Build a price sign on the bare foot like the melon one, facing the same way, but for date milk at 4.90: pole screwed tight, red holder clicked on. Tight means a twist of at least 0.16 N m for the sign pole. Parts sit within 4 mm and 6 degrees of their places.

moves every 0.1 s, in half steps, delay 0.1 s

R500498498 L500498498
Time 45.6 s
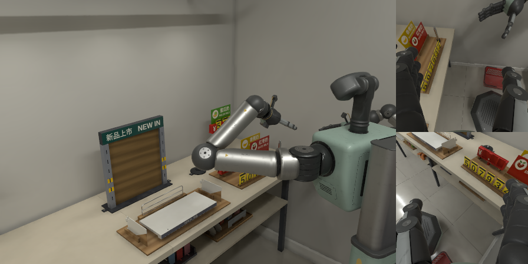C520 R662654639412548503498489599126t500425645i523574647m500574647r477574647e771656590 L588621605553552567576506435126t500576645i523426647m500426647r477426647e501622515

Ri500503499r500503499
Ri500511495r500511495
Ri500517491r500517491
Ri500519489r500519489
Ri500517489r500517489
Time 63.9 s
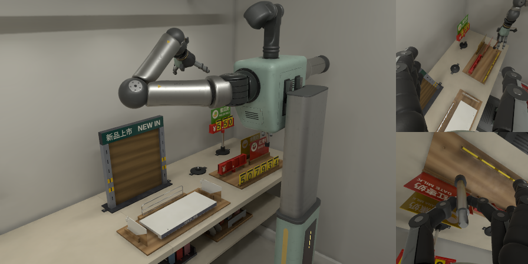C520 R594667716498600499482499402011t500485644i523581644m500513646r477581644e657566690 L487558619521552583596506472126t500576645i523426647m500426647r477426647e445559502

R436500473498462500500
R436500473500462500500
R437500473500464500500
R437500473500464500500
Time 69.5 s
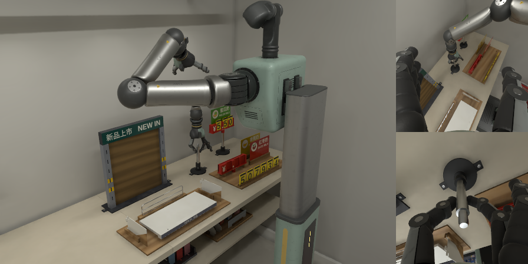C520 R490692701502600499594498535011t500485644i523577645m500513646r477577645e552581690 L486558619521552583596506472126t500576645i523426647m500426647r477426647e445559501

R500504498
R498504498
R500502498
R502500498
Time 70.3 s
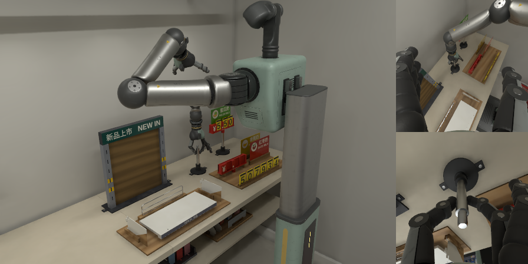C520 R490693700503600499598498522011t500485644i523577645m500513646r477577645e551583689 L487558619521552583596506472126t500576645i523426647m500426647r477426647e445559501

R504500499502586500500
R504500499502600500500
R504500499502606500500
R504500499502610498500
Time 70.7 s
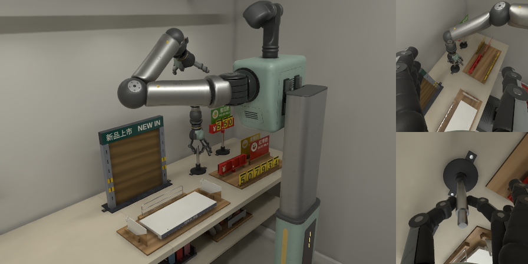C520 R489693700502600499591498459011t500485644i523577645m500513646r477577645e553587689 L486558619521552583596506472126t500576645i523426647m500426647r477426647e445559501

R504500499502610498500
R504502499504608499500
R504502499504608501500
R504502499502608500500
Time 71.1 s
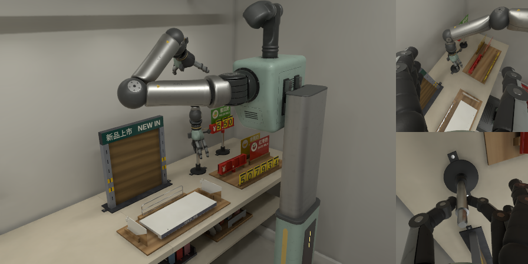C520 R489693700502600500533499405011t500485644i523577645m500513646r477577645e555592688 L486558619521552583596506472126t500576645i523426647m500426647r477426647e445559501

R504502499502608498500
R504502499504608499500
R505502497504608499500
R504502499502606498500
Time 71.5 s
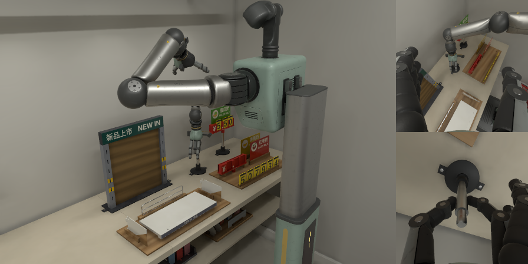C520 R489693701502600500454501411011t500484644i523577645m500513646r477577645e555596687 L486558619521552583596506472126t500576645i523426647m500426647r477426647e445559501

R504502499502608498500
R506502499504610499500
R507504497504608499500
R506504499504608499500
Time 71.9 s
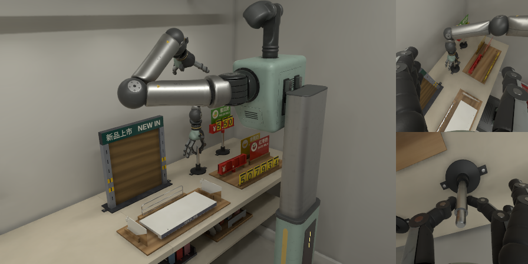C520 R489693701502600500404501472011t500484644i523577645m500513646r477577645e556600685 L486558619521552583596506472126t500576645i523426647m500426647r477426647e445559501

R507504497502608498500
R507504497502610498500
R509504497503608496500
R509504497503606496500
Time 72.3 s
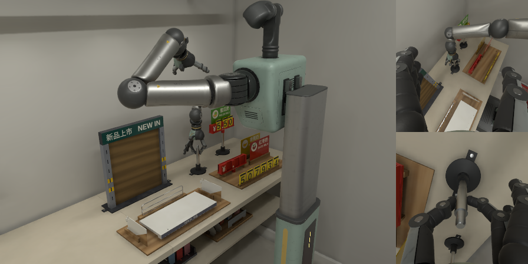C520 R489693701502600499414502550011t500485644i523577645m500513646r477577645e557603684 L486558619521552583596506472126t500576645i523426647m500426647r477426647e445559501

R509504497504608499500
R509504497504604499500t500519491m500469482
R509504497502590498500t500507498m500488496
R509506497500570498500t500499500m500500501
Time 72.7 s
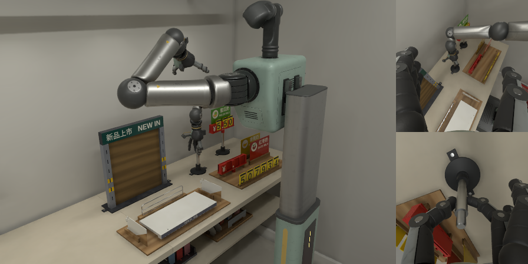C520 R489693701501600500477500597012t500484644i523577645m500514646r477577645e557606682 L486558619521552583596506472126t500576645i523426647m500426647r477426647e445559501

R509504497500538498500m500500501
R507504497500514498500t500499500m500500499
R502500498500502500500t500499500
Rt500496500m500502499
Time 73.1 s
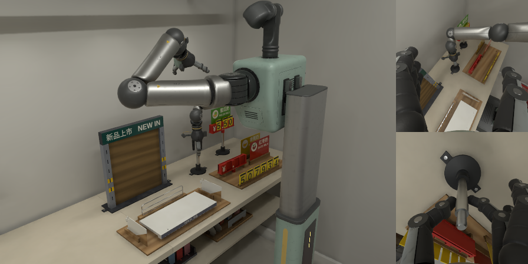C520 R490694701502600499489501599015t500483644i523577645m500516646r477577645e557607682 L487558619521552583596506472126t500576645i523426647m500426647r477426647e445559501

hold
Rm500502500
R503498496t500500499
Rt500500501i500512493m500502500r500512494
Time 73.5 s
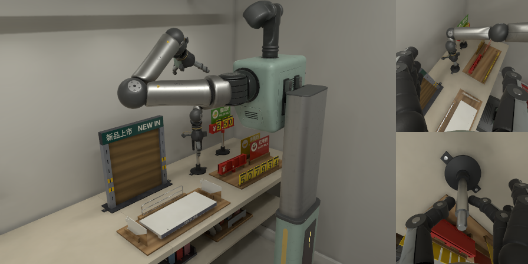C520 R490694701502600499488501599020t500480644i523578645m500518646r477578645e557607682 L487558619521552583596506472126t500576645i523426647m500426647r477426647e445559501

R502498498i500514492r500514492
Rt500499501i500514492r500514492
Ri500512492r500512492
Ri500509494r500510492
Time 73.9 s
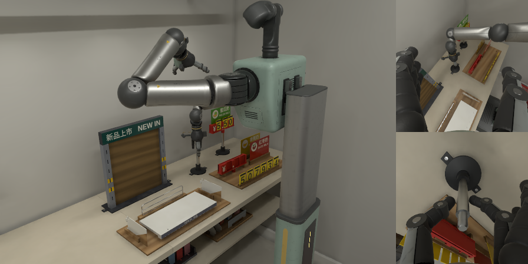C520 R489694701502600499488501599022t500480645i523592637m500519646r477593637e557607681 L486558619521552583596506472126t500576645i523426647m500426647r477426647e445559501

R502498498500484500500i500509494r500508493
R502498498498458502500i500506495r500506495
R502496500498432502500i500504497
R502496500498410502500i500502498e490480509
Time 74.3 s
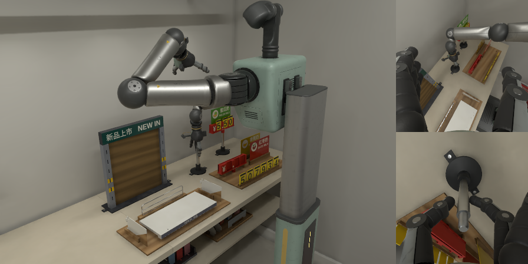C520 R489694701502600500453501588022t500479645i523599632m500519646r477602630e557606682 L487558619521552583596506472126t500576645i523426647m500426647r477426647e445559501

R502496500498398502500i500504496
R502498500496396501500
R502498498496396501500
R502498498496394501500
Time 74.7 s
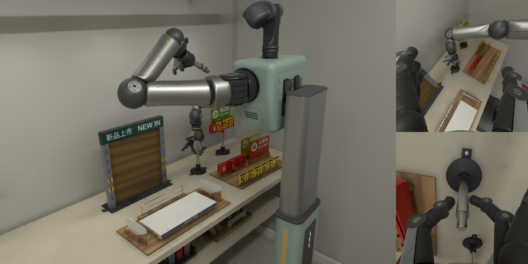C520 R489694701502600500408502538022t500479645i523600632m500519646r477602630e556603684 L486558619521552583596506472126t500576645i523426647m500426647r477426647e445559501

R502496498496394501500r500501499
R502496498498394502500
R502498498498394502500
R502498498496396501500
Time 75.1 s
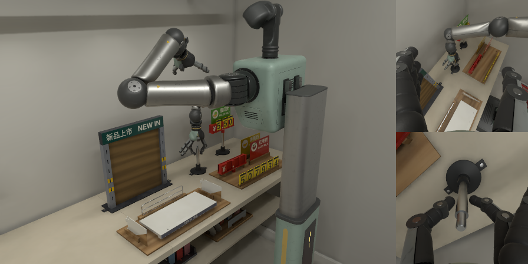C520 R489694701502600500408502461022t500479645i523599632m500519646r477603629e556600685 L487558619521552583596506472126t500576645i523426647m500426647r477426647e445559501

R502498498496396501500
R502496498498394502500
R504498499498394502500
R502496500498394502500
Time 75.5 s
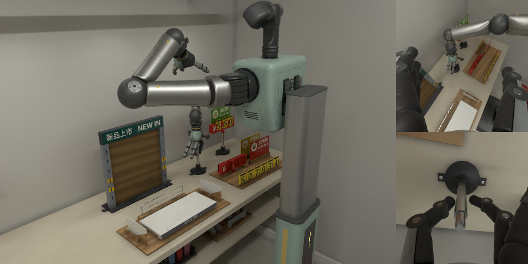C520 R489694700502600500463501407022t500479645i523599632m500519646r477603629e556597687 L486558619521552583596506472126t500576645i523426647m500426647r477426647e445559501

R502496498496396501500
R502498498496394501500
R502498500498394502500
R504498501498394502500
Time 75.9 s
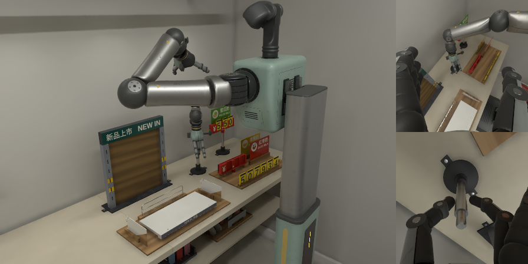C520 R489694700502600499539499408022t500479645i523599632m500519646r477603629e555593688 L486558619521552583596506472126t500576645i523426647m500426647r477426647e445559501

R502496500498394502500
R502498498498394502500
R502496498498396502500e484474499
R502496498498394502500
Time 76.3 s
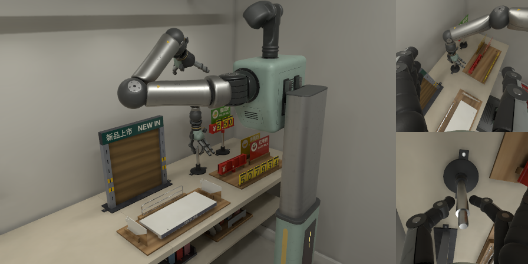C520 R489694700502600499596498473022t500479645i523599632m500519646r477603629e553588689 L487558619521552583596506472126t500576645i523426647m500426647r477426647e445559501

R502496500498396502500
R502498498498394502500
R502498500498396502500
R502498500498396500500
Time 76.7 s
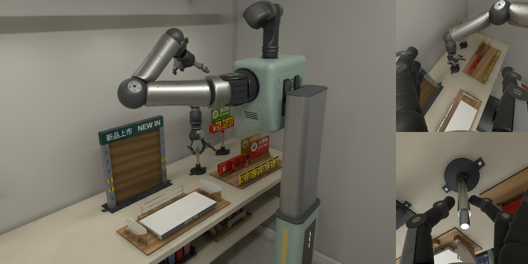C520 R489694700502600499592499540022t500479645i523599632m500519646r477603629e551583689 L486558619521552583596506472126t500576645i523426647m500426647r477426647e445559501

R502498498498394500500
R500496498498394502500
R502498498498404502500t500504500i500503497m500497500
R502498498498422502500t500505500m500495500
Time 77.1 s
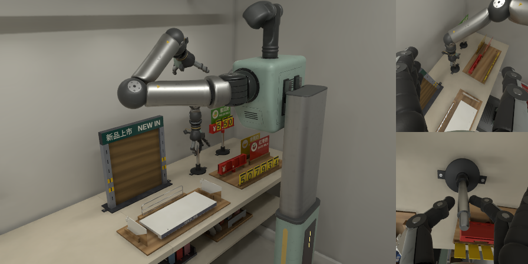C520 R489694700502600500539499592022t500480645i523599632m500519646r477603629e548578688 L486558619521552583596506472126t500576645i523426647m500426647r477426647e445559501

R504498501498448502500t500505500
R502498500500478500500t500505500m500501500
R502498498500496500500t500505500m500501500
Rt500509496i500503498m500485494r500497503
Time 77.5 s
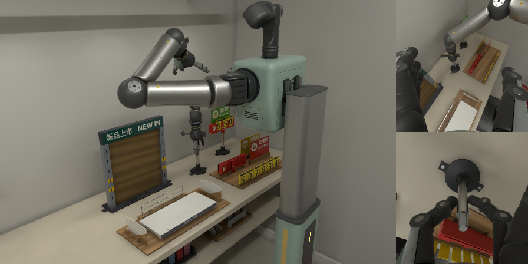C520 R489694700502600499516500599015t500485645i523599633m500518647r477603629e547576687 L486558619521552583596506472126t500576645i523426647m500426647r477426647e445559501

Rt500515493i500499501m500475489r500494505
R504498501t500511494i500495504m500479491r500494505
Rt500512495i500493506m500480492r500494505
R506498501t500513494i500493505m500479491r500494505
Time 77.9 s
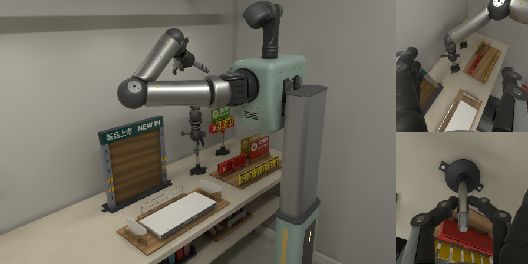C520 R489694700502600499516500599011t500486644i523595636m500515646r477597634e547576687 L486558619521552583596506472126t500576645i523426647m500426647r477426647e445559501

Ri500494504r500494505
Rt500514494m500479491r500493505
Rt500516492m500475488
Rt500519491i500502498m500471486
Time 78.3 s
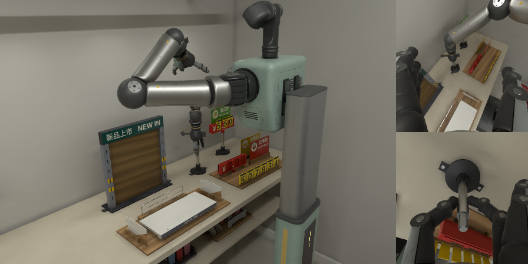C520 R489694700502600499516500599011t500486644i523586642m500515646r477590639e547576687 L486558619521552583596506472126t500576645i523426647m500426647r477426647e445559501

R506496501500504500500t500523488m500466481r500497502
R506498501500528500500t500525486m500463478r500497502
R506498501502556500500t500526485m500462476
R506498501502580498500m500462477
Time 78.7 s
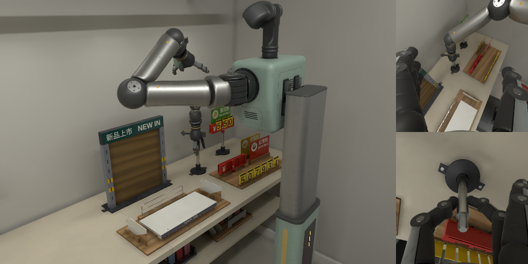C520 R489694701502600500536500593010t500486644i523584643m500514646r477587641e548578688 L486558619521552583596506472126t500576645i523426647m500426647r477426647e445559501

R508498499502598498500
R508498499502606500500
R509498497502606500500
R509498495502608498500
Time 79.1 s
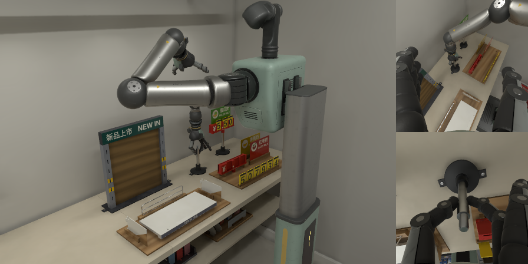C520 R489694701502600500594499534010t500487644i523584643m500514646r477586642e551583689 L486558619521552583596506472126t500576645i523426647m500426647r477426647e445559501

R507498495502606498500
R507500495502604498500
R507500493502606500500
R505500493502608500500
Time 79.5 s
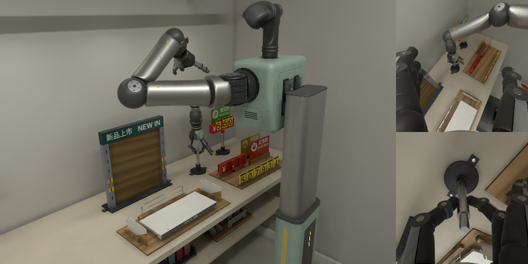C520 R490694702502600500594498467010t500487644i523584643m500514646r477586642e553588689 L487558619521552583596506472126t500576645i523426647m500426647r477426647e445559501

R503500492500606498500
R503500492500606498500
R501500492502606500500
R501500494504606501500
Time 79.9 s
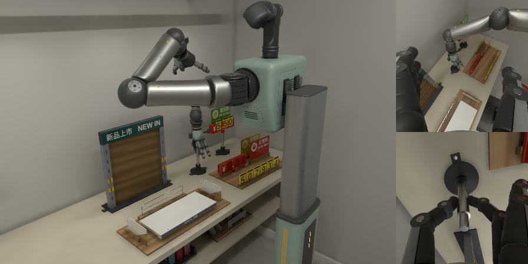C520 R490694701502600500534499406010t500487644i523584643m500514646r477586642e555593688 L487558619521552583596506472126t500576645i523426647m500426647r477426647e445559501

R501500494504606499500
R501500496502604498500
R499502496502606500500
R498502498504606501500
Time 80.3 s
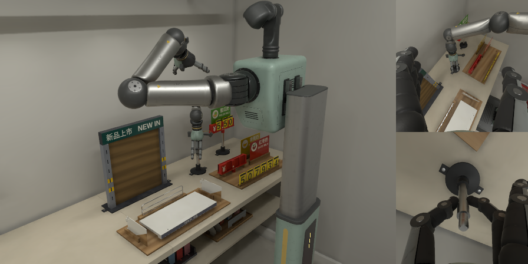C520 R490694701502600499457500410010t500487644i523584643m500514646r477586642e556597687 L487558619521552583596506472126t500576645i523426647m500426647r477426647e445559501

R500502498504606499500
R500502500504606499500
R500502500504608499500
R502502502504606499500
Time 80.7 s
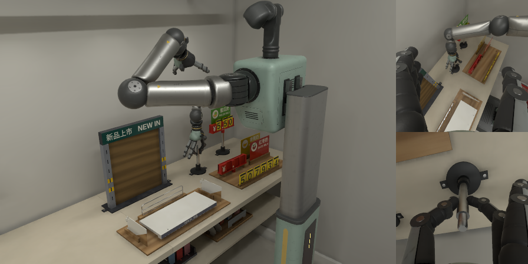C520 R489694700502600500406502466010t500487644i523584643m500514646r477586642e556600685 L486558619521552583596506472126t500576645i523426647m500426647r477426647e445559501

R504502503504606499500
R504502503504608499500
R505502505504608499500
R507502505504608499500e493506493
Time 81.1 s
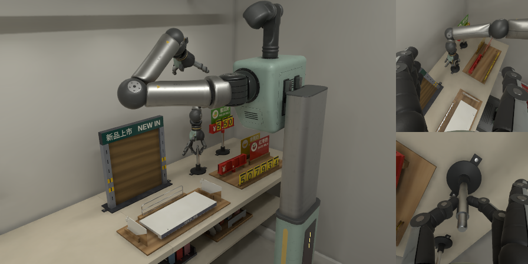C520 R489694700501600500406502534010t500487644i523584643m500514646r477586642e557604684 L486558619521552583596506472126t500576645i523426647m500426647r477426647e445559501

R510504504503606496500
R510504504503606496500
R512504502505604497500t500519491i500504498m500470484
R514504502503590496500t500507497i500501499m500489496
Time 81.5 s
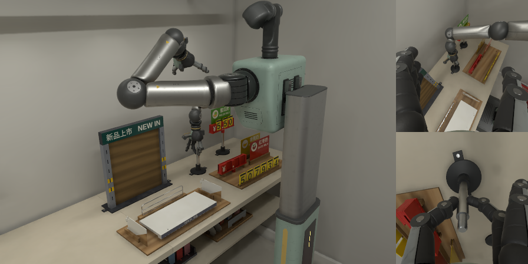C520 R488694700502600500465501594010t500487644i523585643m500515646r477586642e557606682 L486558619521552583596506472126t500576645i523426647m500426647r477426647e445559502

R514504500502568498500t500499500i500499500m500499500
R516504501500538498500i500499501m500500501
Rt500499500i500497502m500499500
R506500499500502500500m500499499
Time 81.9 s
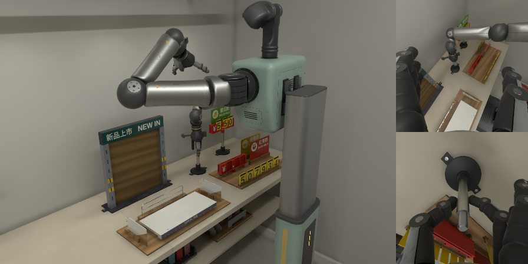C520 R490694701502600499488501599015t500485644i523584643m500517647r477586642e558607682 L487558619521552583596506472126t500576645i523426647m500426647r477426647e445559502

Rt500496500i500503499m500502499r500503498
Rt500495500i500505497m500503499
R500496498500490500500t500496500
R502496498498464502500i500506496m500501500r500504497
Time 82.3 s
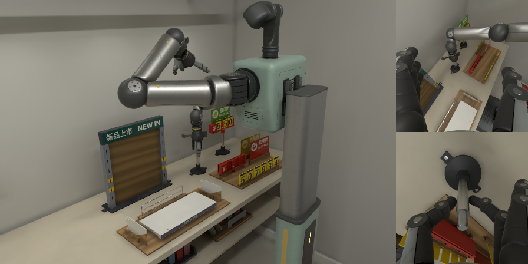C520 R489694701502600499482501598021t500481644i523587642m500519646r477589640e557607682 L486558619521552583596506472126t500576645i523426647m500426647r477426647e445559501

R502496500498436502500i500510493r500509494
R504498501498414502500t500499500i500510493
R502498498498402502500i500509493r500507494
R502498498496396501500r500505496
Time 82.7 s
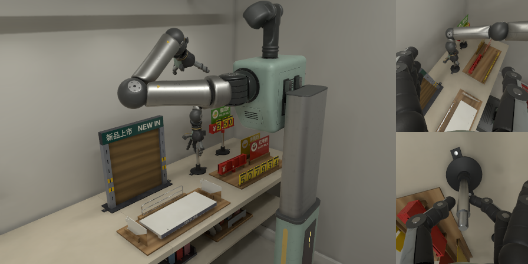C520 R489694701502600500426502567022t500480644i523595635m500520646r477597634e557605683 L487558619521552583596506472126t500576645i523426647m500426647r477426647e445559501

R502496500496394501500i500504496
R502496500496394501500
R504498499498396502500
R502498500498394502500
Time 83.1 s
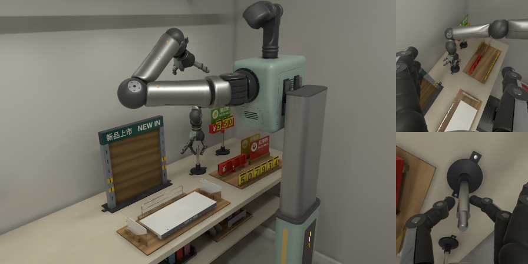C520 R489694701502600500400502504022t500480644i523595636m500519646r477600632e557602685 L486558619521552583596506472126t500576645i523426647m500426647r477426647e445559501

R504498501496394501500i500507494r500501499
R504496501496394501500
R502496500498396502500i500506495r500502498
R502498498498396502500e487478504
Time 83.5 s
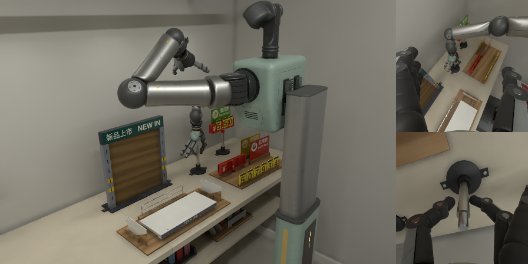C520 R490694701502600500427501432022t500480644i523598633m500519646r477601631e556599686 L486558619521552583596506472126t500576645i523426647m500426647r477426647e445559501

R502498498498394502500i500504496
R502498500498396502500r500501499
R502498498496396501500i500504496
R502496498496394501500i500502498
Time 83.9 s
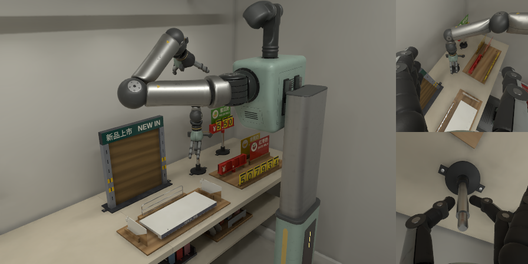C520 R489694701502600500497500400022t500480644i523599633m500519646r477602629e555595687 L487558619521552583596506472126t500576645i523426647m500426647r477426647e445559501

R502496498498394502500
R502498500498396502500
R502498500498394502500
R502496498498394502500i500502498
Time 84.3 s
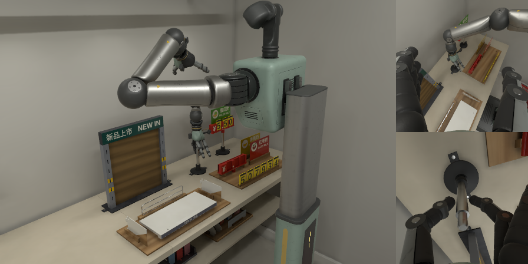C520 R489694701502600499576498435022t500480644i523598633m500519646r477602629e554591688 L486558619521552583596506472126t500576645i523426647m500426647r477426647e445559501

R502496498498394500500
R500498498498396502500
R502498498498396502500i500503498
R502496500498394502500
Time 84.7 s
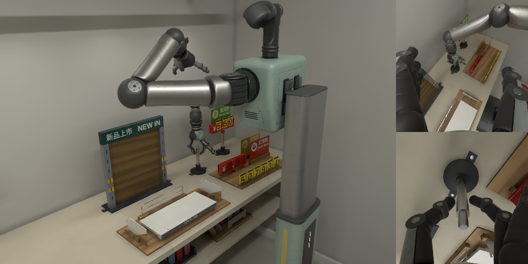C520 R490694701502600500600498507022t500480644i523597634m500519646r477602629e552587689 L486558619521552583596506472126t500576645i523426647m500426647r477426647e445559501

R502498498498394502500i500504497
R502498500498394502500i500505496
R502498500498394500500
R500496498498394500500
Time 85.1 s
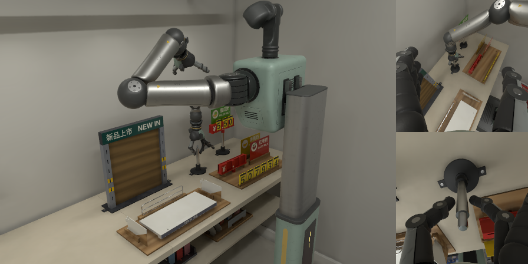C520 R490694701502600500572499569022t500480644i523601630m500519646r477602629e550582688 L487558619521552583596506472126t500576645i523426647m500426647r477426647e445559501

R500496498498402502500t500502500m500498500
R504498499498420502500t500504500m500496500
R504498499498442500500
R502498500500472500500t500504500m500496500
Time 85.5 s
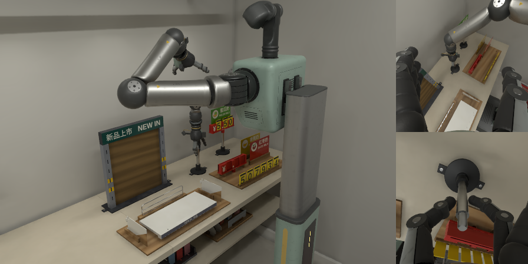C520 R490694701503600499519500598017t500482644i523603629m500517646r477602629e548577687 L486558619521552583596506472126t500576645i523426647m500426647r477426647e445559501

R502498500t500504500m500496500
R504498499500500500500t500499500m500500501
Rt500506498i500498501m500489496r500498502
R504500501500510500500t500515493i500495504m500475488r500494505
R504500501500536500500t500524488i500494505m500464478
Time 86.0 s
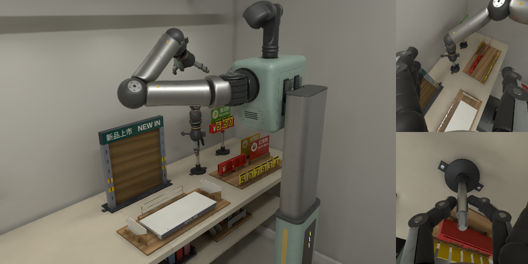C520 R489694701503600500519500598012t500484644i523600631m500514646r477601631e547577687 L486558619521552583596506472126t500576645i523426647m500426647r477426647e445559501

R504498499500564500500t500524488i500494505r500494505
R506498499502588500500t500525487i500494505m500464478r500494505
R507498497502600500500t500525487i500493505m500463477r500493505
R507498497502604498500i500493504r500493505
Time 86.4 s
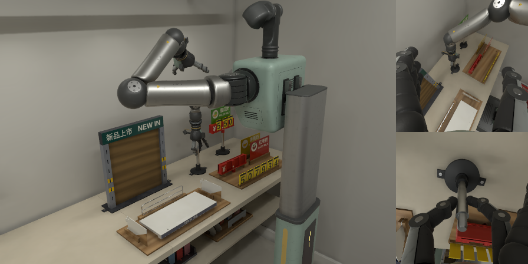C520 R489694701502600499571499571011t500485644i523594637m500513646r477593637e550581689 L486558619521552583596506472126t500576645i523426647m500426647r477426647e445559501

R507498497502606498500i500493504m500463476r500493504
R505500495502606498500i500493504r500493504
R505500495502606498500i500493504
R505500495502606500500i500493504r500494503
